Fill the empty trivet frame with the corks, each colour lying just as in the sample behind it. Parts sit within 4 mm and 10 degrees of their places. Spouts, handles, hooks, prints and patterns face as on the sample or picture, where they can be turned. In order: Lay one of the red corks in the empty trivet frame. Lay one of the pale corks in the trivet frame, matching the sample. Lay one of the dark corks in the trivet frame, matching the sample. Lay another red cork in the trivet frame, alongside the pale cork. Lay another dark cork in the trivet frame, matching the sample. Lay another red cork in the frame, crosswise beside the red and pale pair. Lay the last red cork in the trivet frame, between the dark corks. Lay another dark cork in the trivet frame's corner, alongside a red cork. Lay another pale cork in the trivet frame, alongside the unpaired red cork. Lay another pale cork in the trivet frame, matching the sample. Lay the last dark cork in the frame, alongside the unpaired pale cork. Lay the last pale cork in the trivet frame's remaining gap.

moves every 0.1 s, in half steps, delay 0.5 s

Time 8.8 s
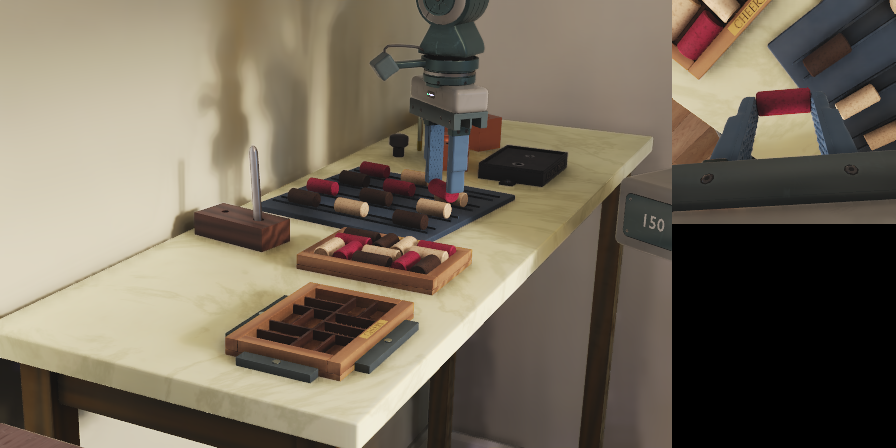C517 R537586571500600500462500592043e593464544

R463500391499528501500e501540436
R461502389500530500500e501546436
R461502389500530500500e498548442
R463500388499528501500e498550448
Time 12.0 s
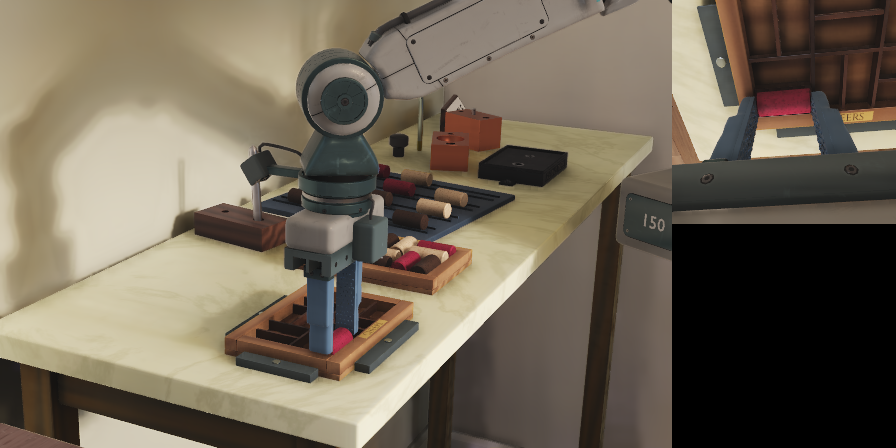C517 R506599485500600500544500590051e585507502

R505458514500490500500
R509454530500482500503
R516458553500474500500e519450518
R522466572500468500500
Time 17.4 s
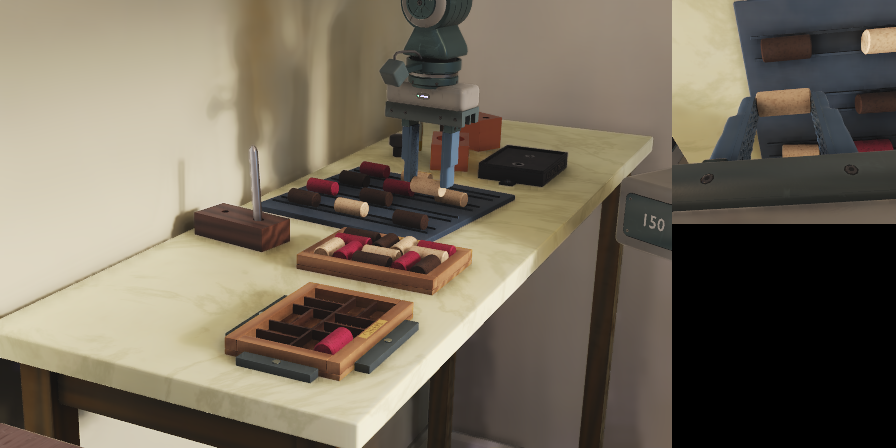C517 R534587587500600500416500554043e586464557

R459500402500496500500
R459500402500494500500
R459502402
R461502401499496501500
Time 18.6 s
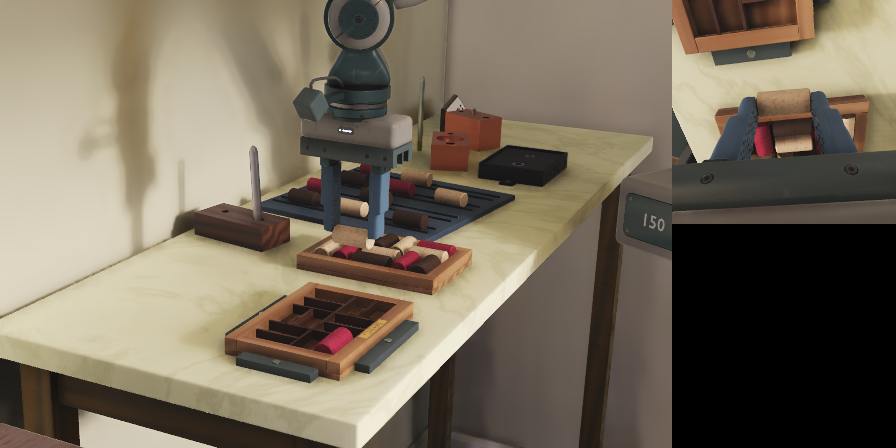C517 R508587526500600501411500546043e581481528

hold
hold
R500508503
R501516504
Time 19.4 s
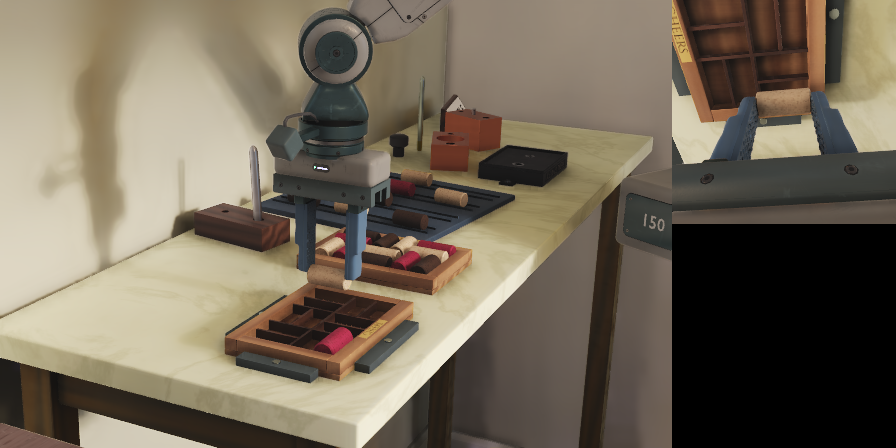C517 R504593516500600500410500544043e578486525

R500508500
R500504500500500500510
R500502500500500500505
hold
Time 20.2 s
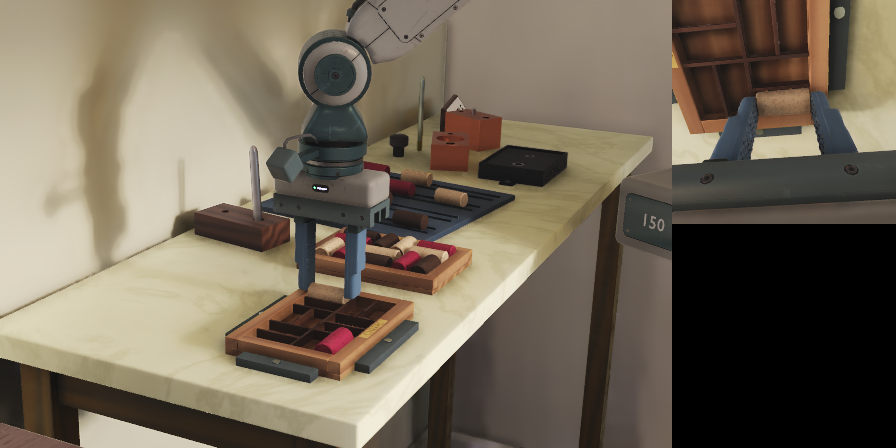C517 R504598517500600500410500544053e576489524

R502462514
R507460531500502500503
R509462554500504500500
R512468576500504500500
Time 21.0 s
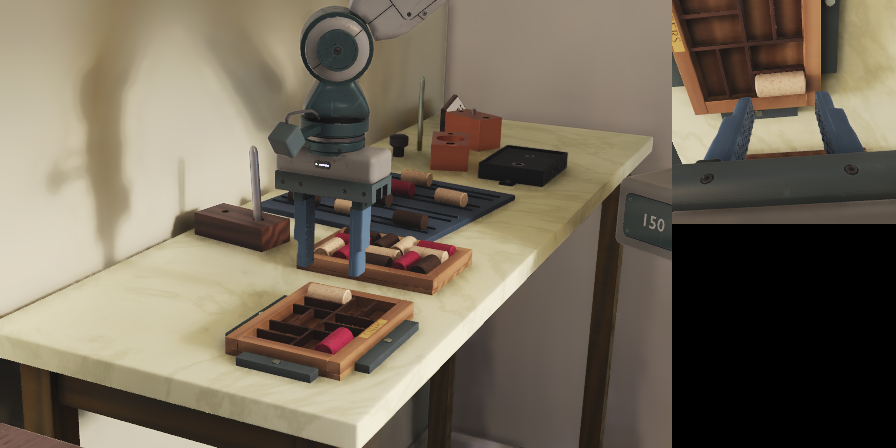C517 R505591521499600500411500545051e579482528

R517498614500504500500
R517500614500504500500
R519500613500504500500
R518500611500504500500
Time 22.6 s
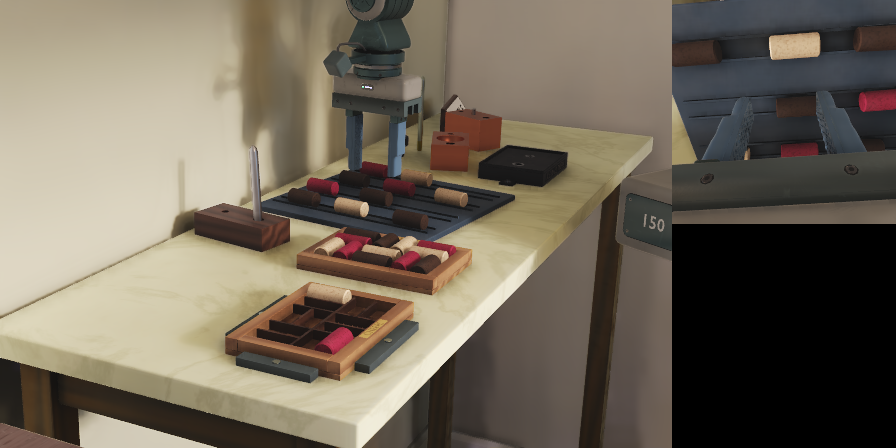C517 R519589607500600500416500555051e572473568

R500502500
R500512500
R499522501
R500524503
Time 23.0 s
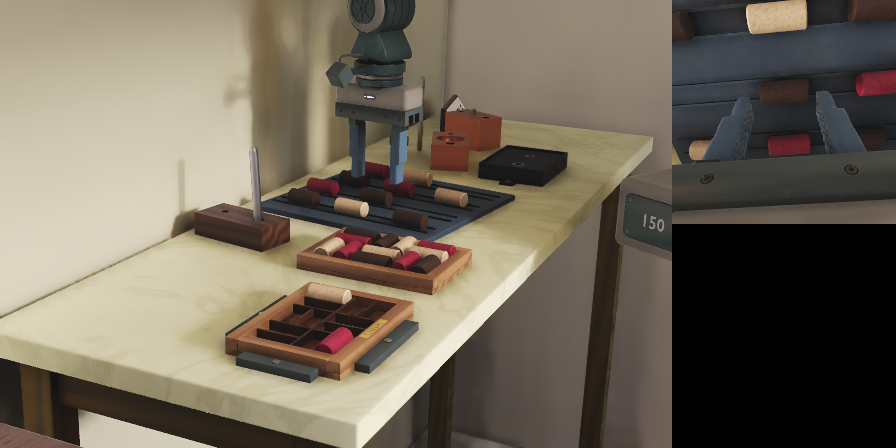C517 R519593610500600500417500555051e570475570

R501520501
R501512499
R499506499
hold
hold
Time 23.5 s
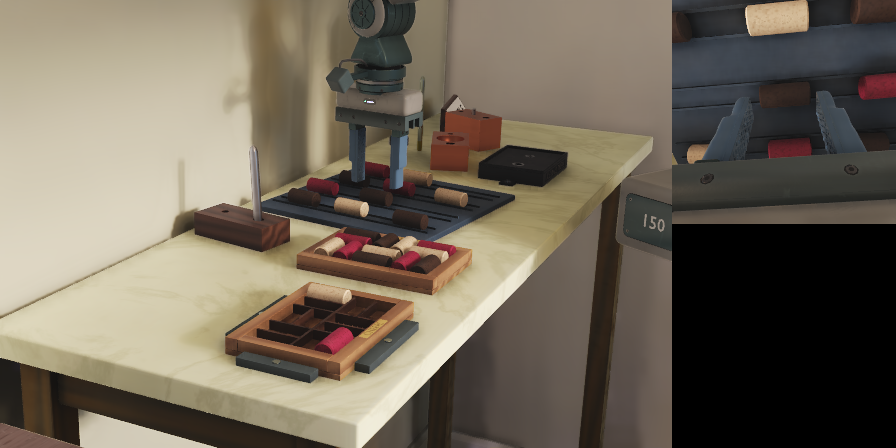C517 R519596610500600500417500555051e568476570

R500500500499500501487
hold
hold
hold
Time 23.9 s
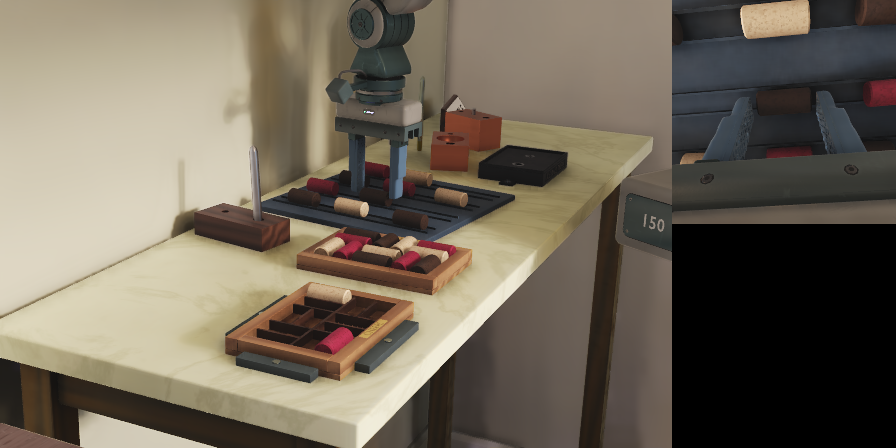C517 R519598610501600500417500555051e568477571

R500498500500500500494
R500486500
R500472497500502500500
R498462486500510500500
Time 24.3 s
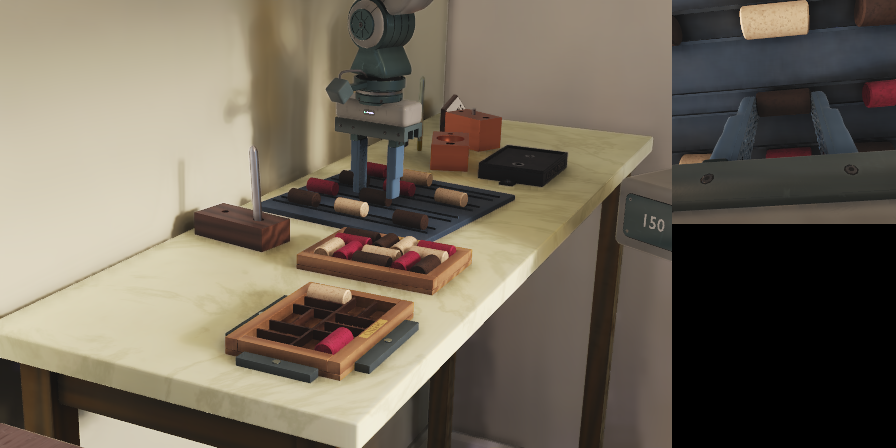C517 R519598610500600500417500555043e568477571

R494460467501520499500
R487464444501530499500
R484472423500536500500
R477480404500540500500e515500430
R475486393500540500500e513506423
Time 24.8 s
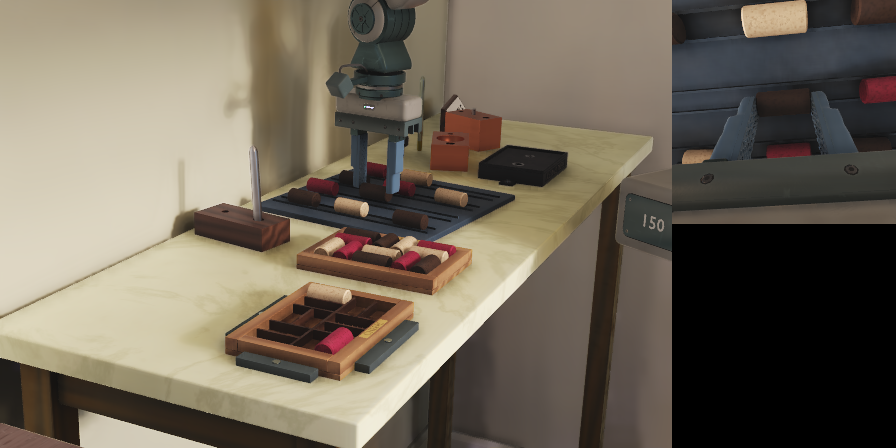C517 R519594610500600500417500556043e570475570

R474492386500538500500e512512424
R474496386500538500500
R474500386500540500500
R473500384500540500500
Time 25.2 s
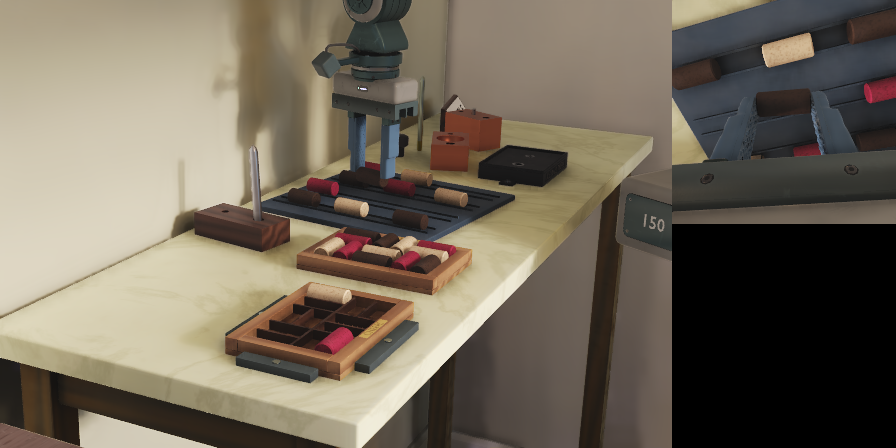C517 R516587597500600500432500573043e574473558

R474500386499540501500
R475500387499540501500
R475500387500540500500e509534435
R474500386500538500500e509540435
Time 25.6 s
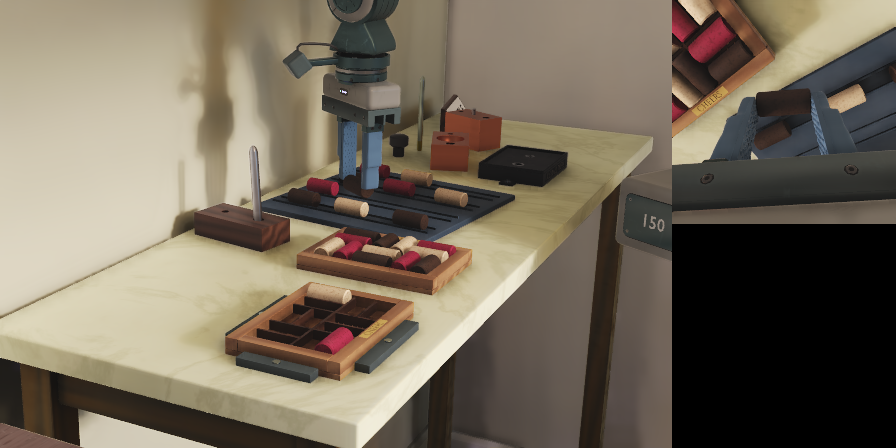C517 R511586574500600500454500589043e576476543

R473502384499538501500e506542441
R474504386499540501500e504544448
R475506387500540500500e501548450
R474512388500540500500e498554453
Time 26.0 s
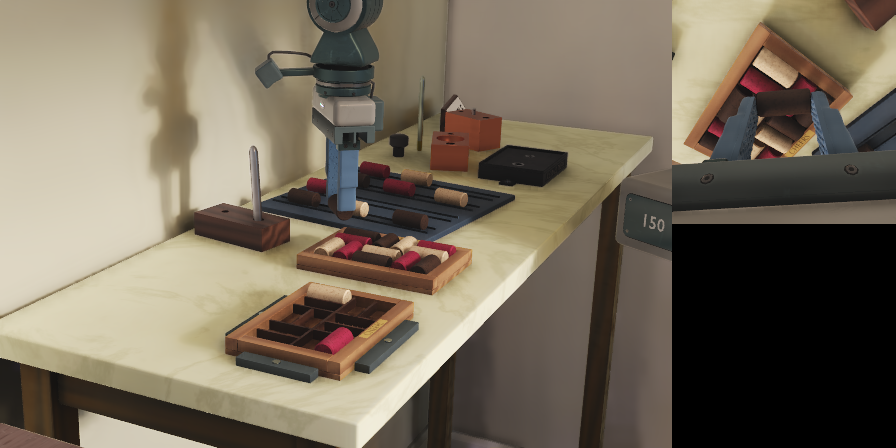C517 R506586551500600500481500598043e578482530

R476518400499538501500e493554460
R480524416497538500500e493552469
R487530441497534500500e491546476
R492532461499526501500
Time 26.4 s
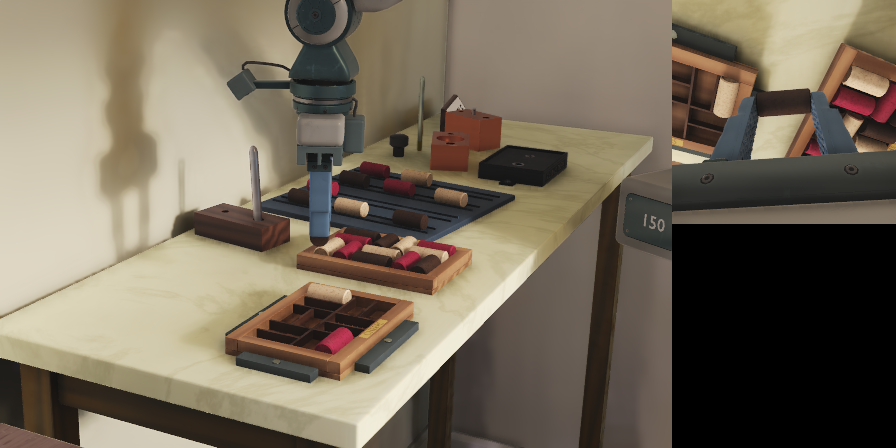C517 R500586527500600501509499600043e579491518

R495522483500514500500
hold
R499500501
hold
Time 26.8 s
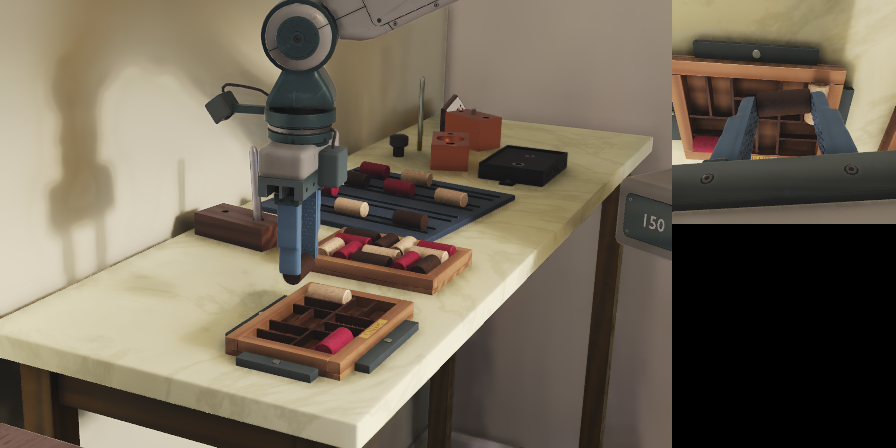C517 R496590507500600500536500593043e578502511

hold
R501504501
R503508503
R501512501
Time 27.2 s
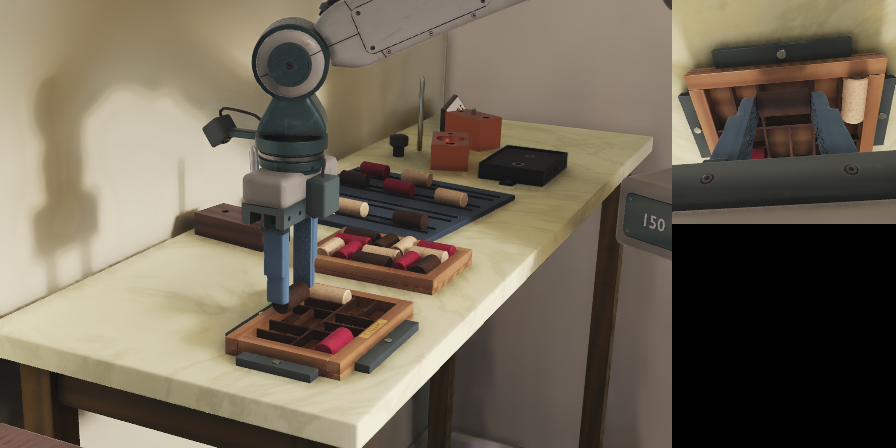C517 R495594504500600500544500590043e577505510

R500514500
R499516501
R500514500
R500510500
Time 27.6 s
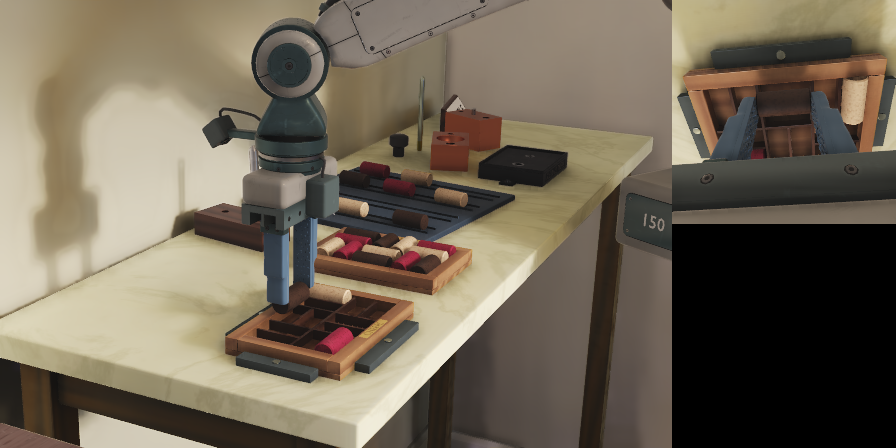C517 R495595504500600500544500590043e577505510

R500506500500500500510
R500502500500500500505
hold
hold
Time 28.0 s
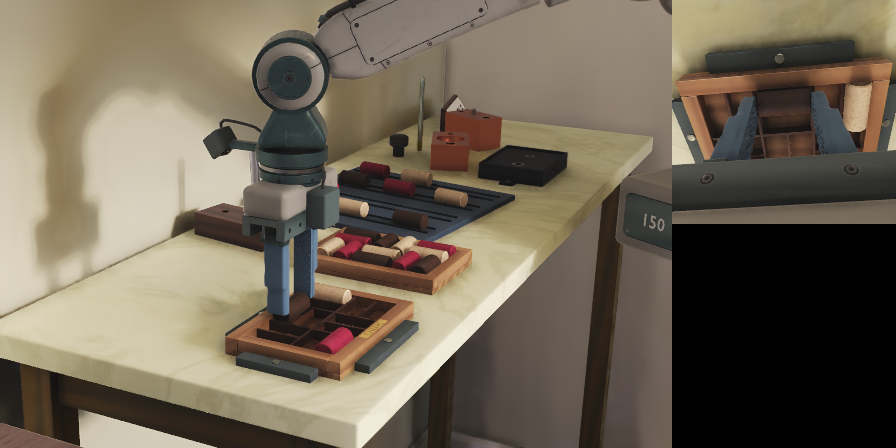C517 R495598504500600500544500590043e576506510

R500498500
R500486500
R500472503
R504460516499492501500
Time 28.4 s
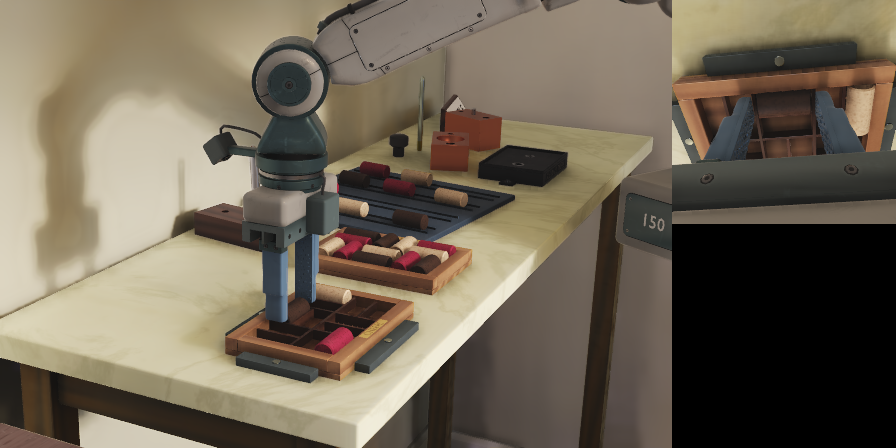C517 R495598504500600500544500590048e576507509

R506458533500484500503
R510462556500476500500
R513470577500472500500
R517476598500470500500
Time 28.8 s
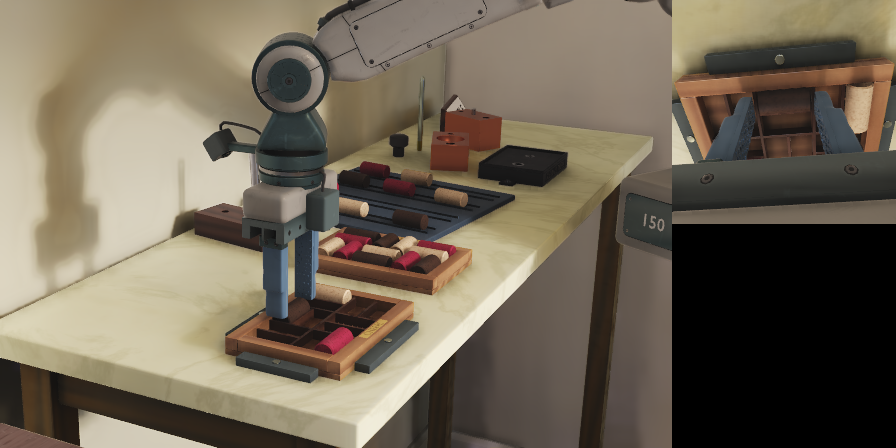C517 R495596504500600500544500590048e577505510

R518482611500470500500e501454540
R519492616500470500500
R522496616501470499500
R522498616503470500500
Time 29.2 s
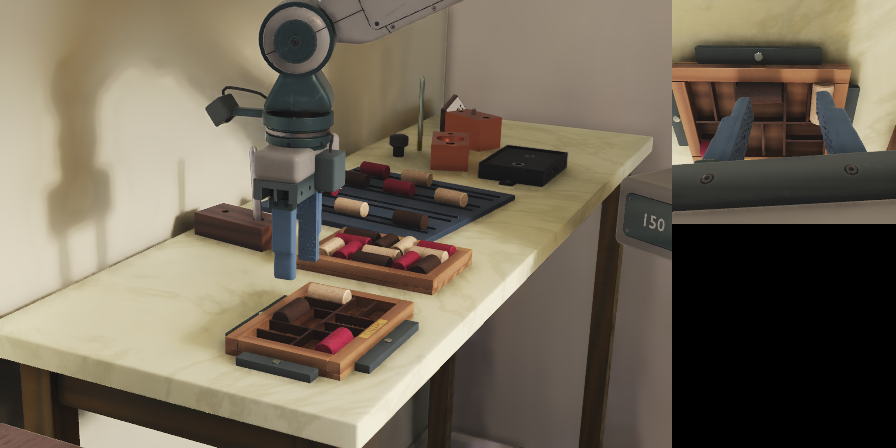C517 R497588515500600500530500596051e578496515

R519498616501470501500
R519500616500470500500
R519500616500470500500
R520500614501470499500e485480557
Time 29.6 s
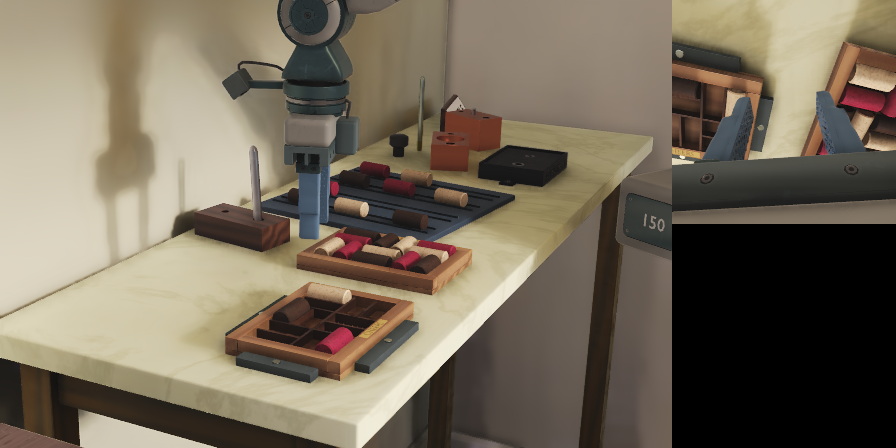C517 R501586538500600500508500600051e578487524

R520498614501470499500e485484557
R519500616500470500500e483486562
R520500617500470500500e484488566
R520500617500470500500
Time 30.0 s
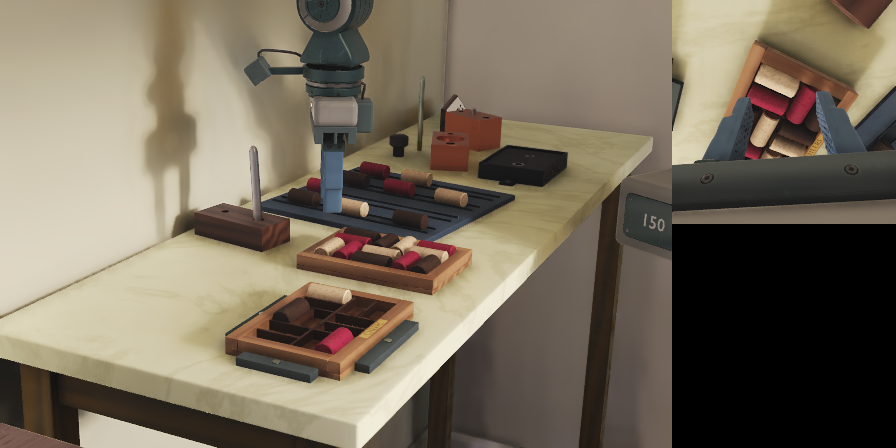C517 R505586562500600500487500599051e575480537

R520500614500470500500
R519498616500470500500
R519498616501470501500
R520500614503470500500
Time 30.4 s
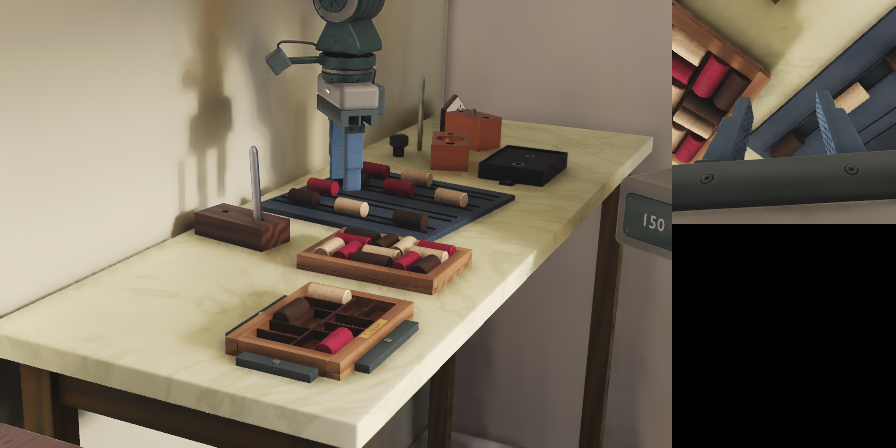C517 R509586585500600500466500594051e572477549

R520502614501470499500
R520506614500470500500e485514570
R520510614500470500500
R517514601500470500500
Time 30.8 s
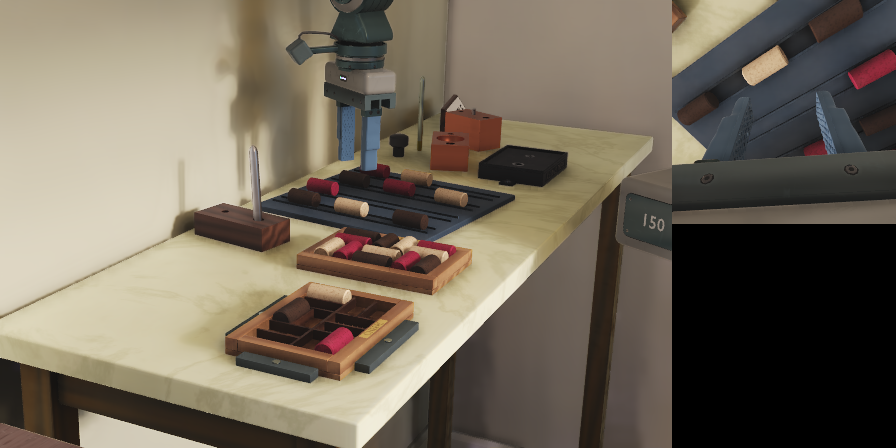C517 R513586609500600499447500585051e569476565

R515520584500470500500
R510524561501474501500
R507526540501480501500
R503518519
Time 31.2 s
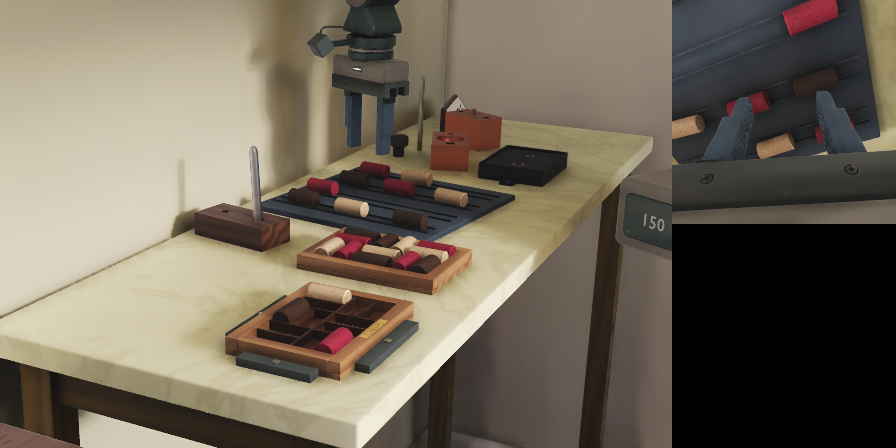C517 R518587633500600500430500571051e567478579

R501508507500496500500
hold
hold
R499512501
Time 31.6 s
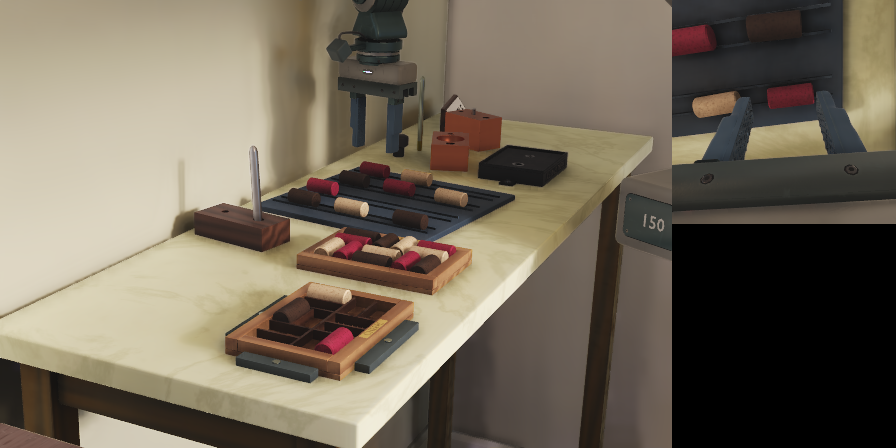C517 R520592646500600500418500557051e565482590

R499522501
R500526500
R500520500
hold
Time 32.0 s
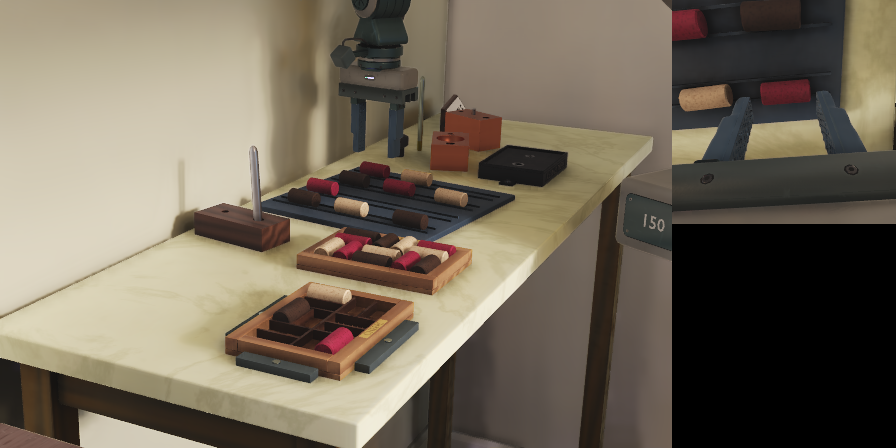C517 R520593647500600500417500555051e565482592

R500504500
R500502500
R500502500500500500487
hold
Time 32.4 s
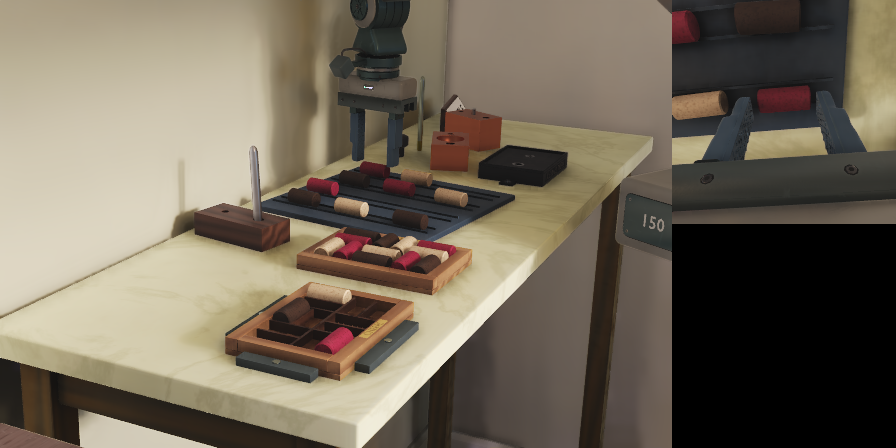C517 R520597647500600500417500555051e563485593

hold
hold
R500492500500500500494
R500480500
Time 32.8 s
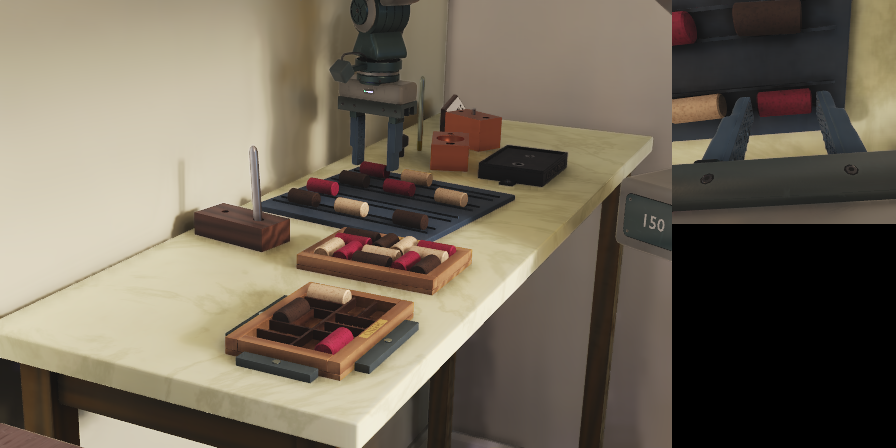C517 R520598648500600500417500555043e563485593

R500468492
R498460480500498500500
R495460459
R492466434500498500500e514472450
R490476415501496499500
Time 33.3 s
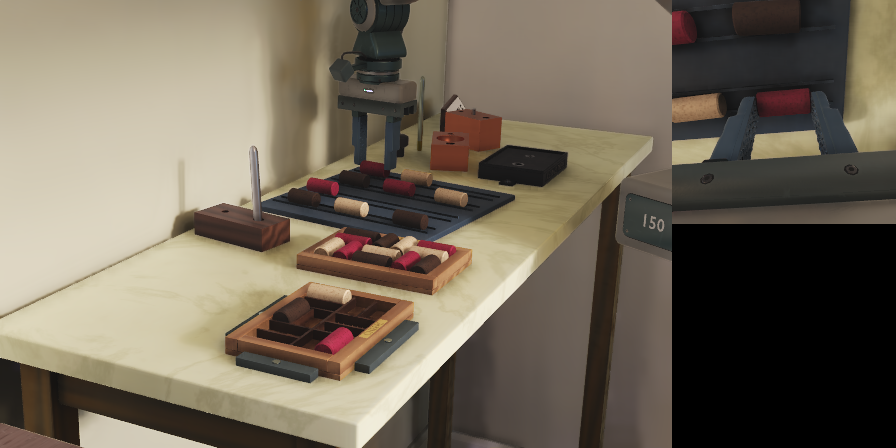C517 R520596648500600500417500555043e564484593

R488482400
R486488393500496500500
R487494390
R485498389
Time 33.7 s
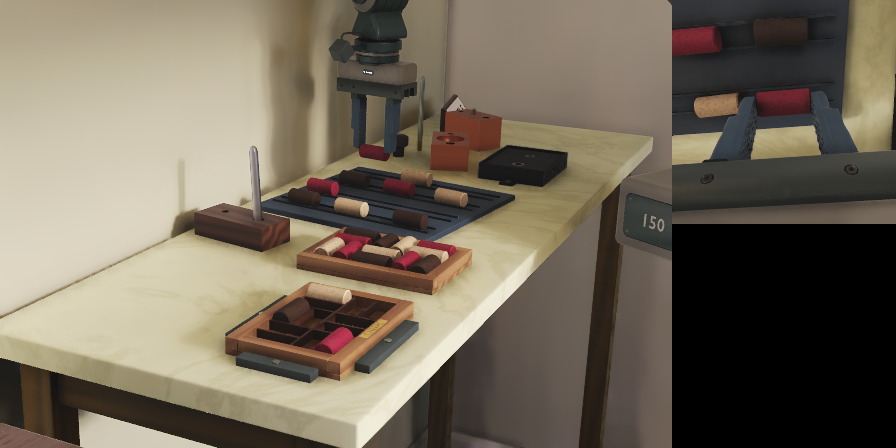C517 R519589640500600500416500555043e567479586

R485500389499498499500
R485500389499496499500
R487500390e514498441
R487500390500498500500e514500441
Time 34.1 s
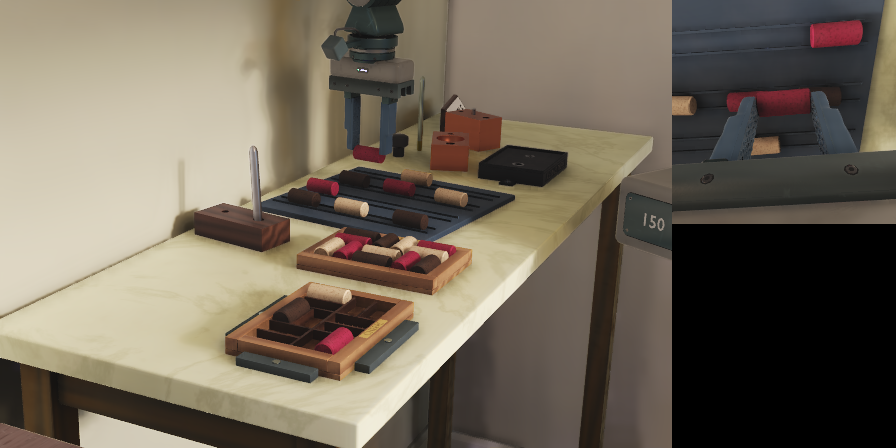C517 R516586619500600500415499552043e571474574

R485500389500496500500e514502444
R484498390e512502448
R485500392e512506448
R487500390499498501500e511508450
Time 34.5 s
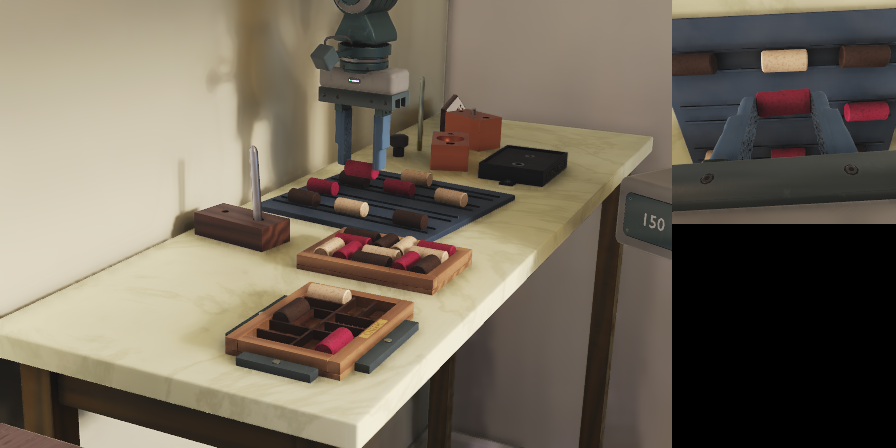C517 R513586596500600500414500551043e573472562

R487500390499496501500
R487500390
R485502392500498500500
R484502390500496500500
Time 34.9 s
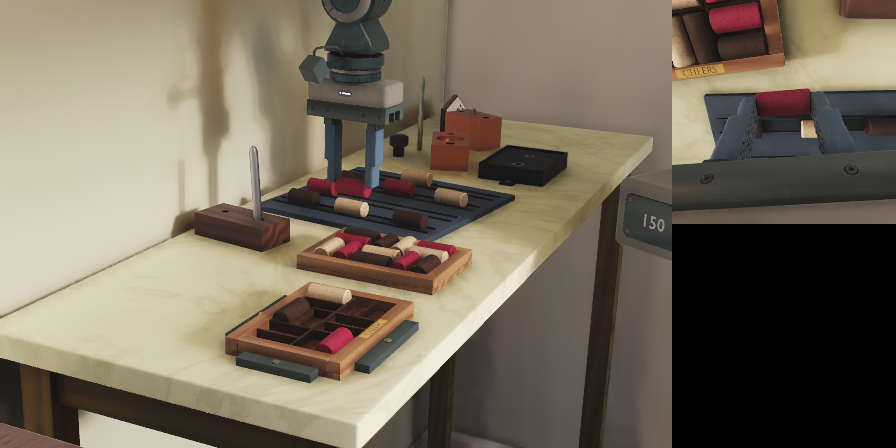C517 R510586573500600500413500550043e576473551

R485500389
R487504390
R487508390500498500500
R485514397500496500500e497538452
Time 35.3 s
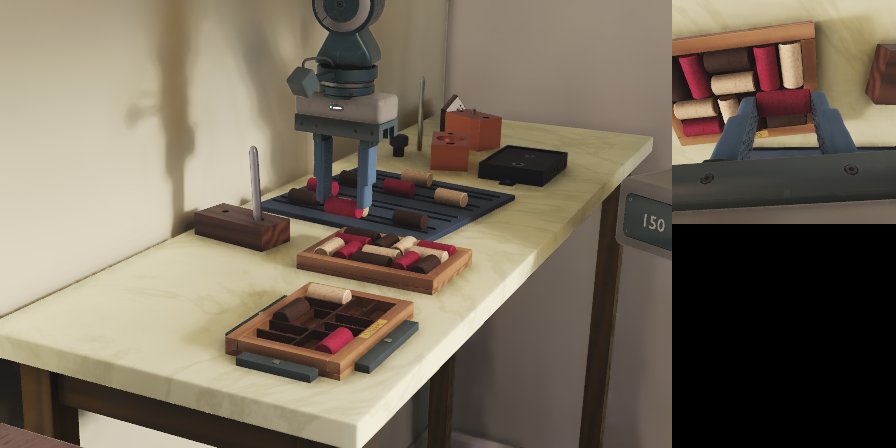C517 R507586551500600500412500548043e578476540

R489520410e495538456
R490526430497498500500e493536466
R494532452497498500500e490530477
R496528474
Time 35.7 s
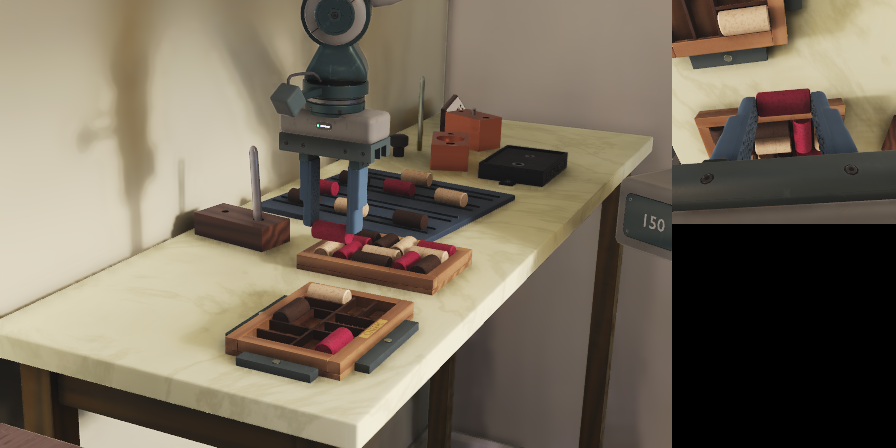C517 R504587528500600500411500546043e578481531

R499516490
hold
hold
hold
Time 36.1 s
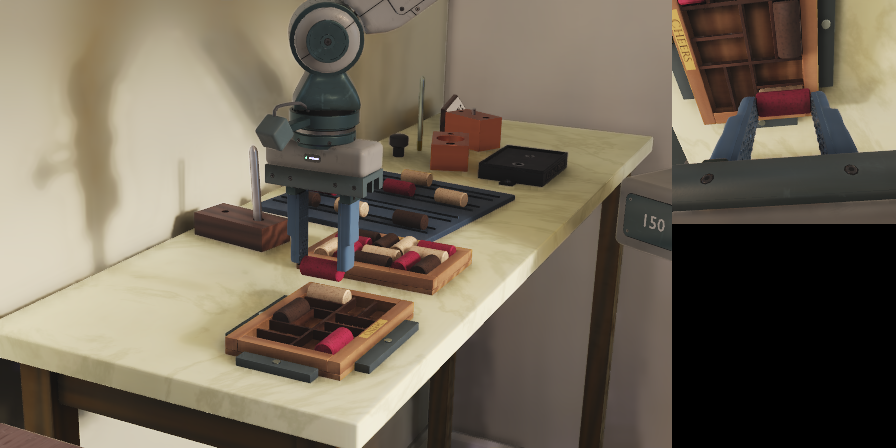C517 R502592513500600500410500544043e577489523

R499504501
R499510501
R500514500
R500514500
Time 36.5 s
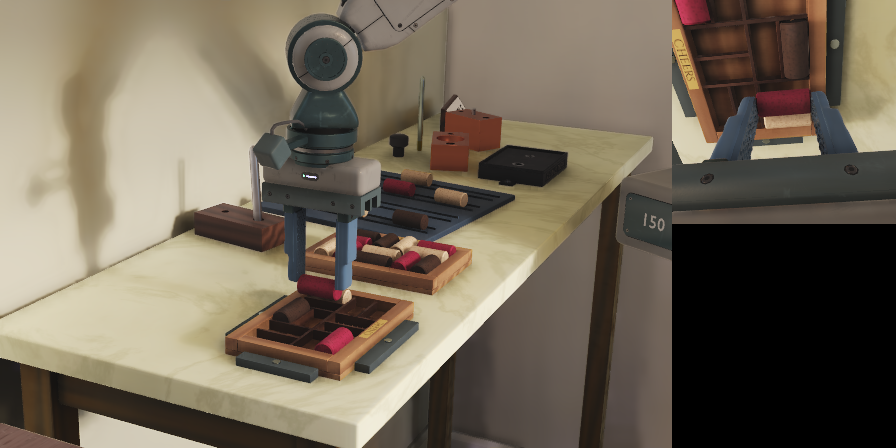C517 R502594511500600499410500544043e576490523

R500514500
R500514500
R500510500
R500504500501500501510
R500502500501500501505
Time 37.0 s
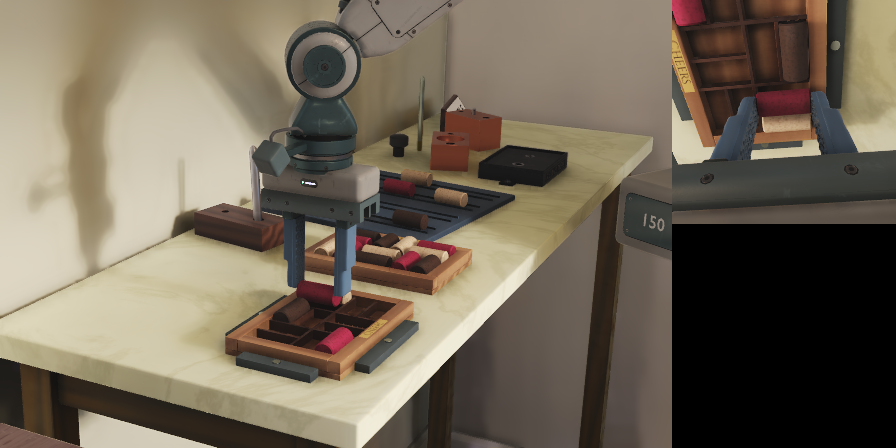C517 R502596511500600500410500544043e576491522

R500498500
R500486500
R500472503
R505460512
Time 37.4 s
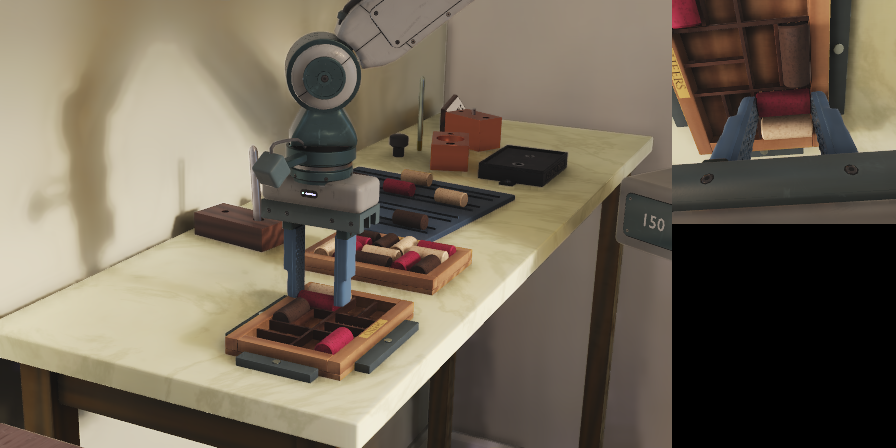C517 R501598511500600500410500544053e575492522

R511458527
R519462550
R525468569500502500503
R531476588
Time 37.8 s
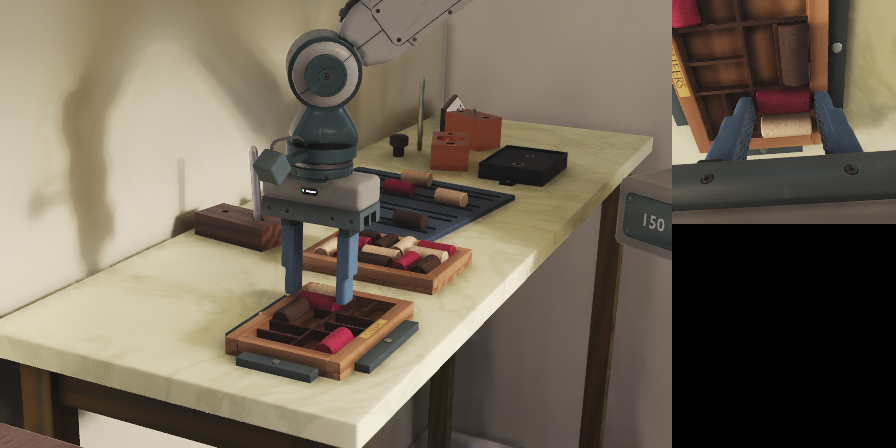C517 R501596511499600500410499544048e576490522

R537484597500502497500
R538492601500502497500e515462540
R538496601500504500500
R541498601
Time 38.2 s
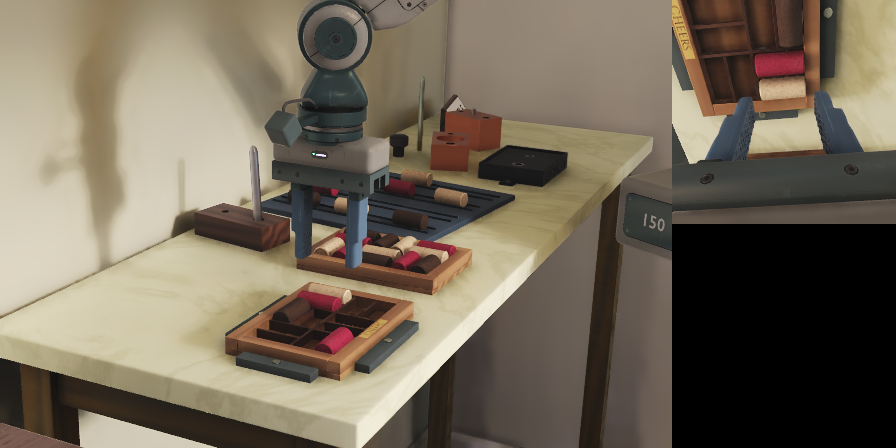C517 R505588521499600500410499545051e580482527

R539498602
R538500604501502499500
R538502601
R538506601501502499500
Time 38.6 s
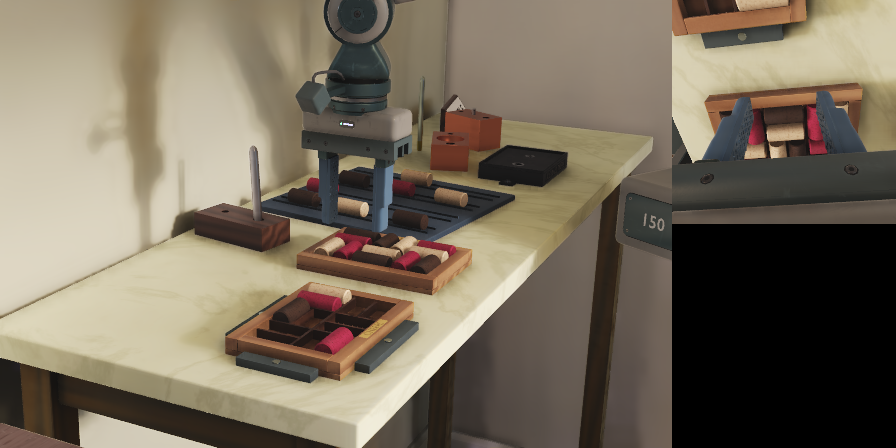C517 R513586541500600500411500546051e583474536

R538510598500502500500e500488541
R534514588500502500500
R529518574500502500500
R520524555501502499500
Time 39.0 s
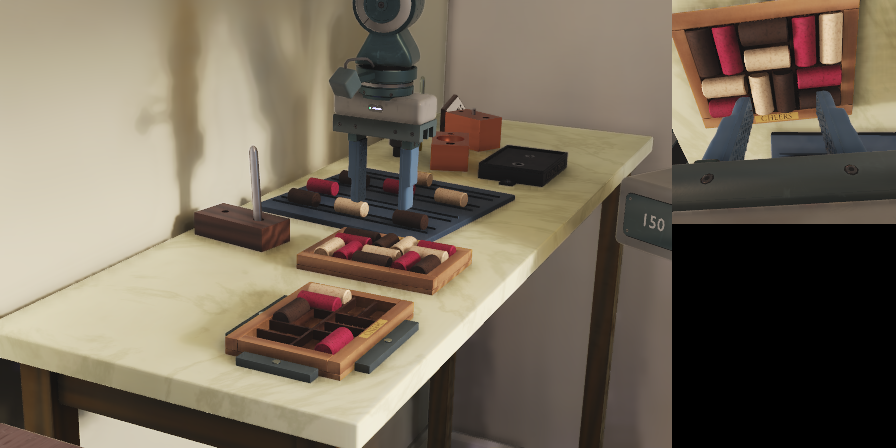C517 R521586562500600500412500547051e584468547

R512528537
R508520517500502500500
hold
hold
